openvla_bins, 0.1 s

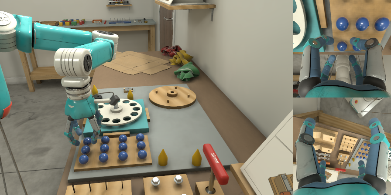R -267 8 230, 2 89 45, 40 -42 82, 126, tips 0 -73 123, 72 0 123, 0 72 123, -72 0 123. L -169 107 631, 2 89 45, 78 27 -57, 49, tips 0 31 123, 32 0 123, 0 -31 123, -32 0 123. Base. Camera 425, -2 -89 -45

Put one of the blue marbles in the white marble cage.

128 128 128 128 128 128 255 128 128 128 128 128 128 128 128 128 128 128 128 128 131 129 128 128 128 98 128 128 128 128 128 128 128 128 128 128 128 128 128 128 128
